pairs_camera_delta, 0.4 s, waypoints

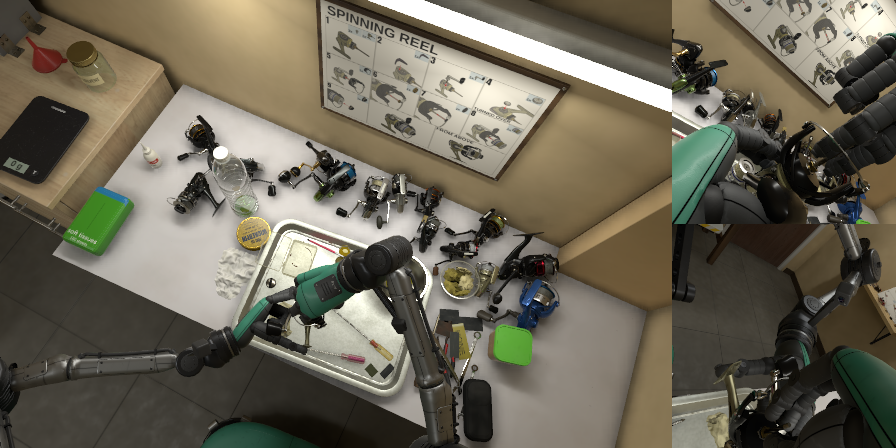R -40 155 807, -16 30 94, -89 36 -27, 9, tips 15 35 124, 24 58 126, 7 59 126, -10 40 66, -21 39 59. L -60 192 850, 98 20 9, -15 92 -37, 82, tips 14 5 125, 23 -92 126, 7 -93 127, -10 -43 56, -22 -42 51. Base. Camera 1039, 0 -36 -93

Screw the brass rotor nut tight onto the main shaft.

R: position x=-2 y=+6 z=+12 rotation rx=+1.9 ry=-6.0 rz=-11.9 grip=+1 thumb thumb_x=+0 thumb_y=+0 thumb_z=+0 index index_x=+0 index_y=-2 index_z=+0 middle middle_x=+0 middle_y=+2 middle_z=+1 ring ring_x=+0 ring_y=+0 ring_z=+0 little little_x=+0 little_y=+0 little_z=+0 | L: position x=+0 y=+0 z=+2 rotation rx=-0.1 ry=-0.6 rz=+0.1 grip=-15 thumb thumb_x=+4 thumb_y=-32 thumb_z=+2 index index_x=+1 index_y=+20 index_z=+0 middle middle_x=-3 middle_y=+11 middle_z=-1 ring ring_x=+0 ring_y=+1 ring_z=+0 little little_x=+0 little_y=+0 little_z=+0 | base forward=+0 left=+0 turn_left=+0.0
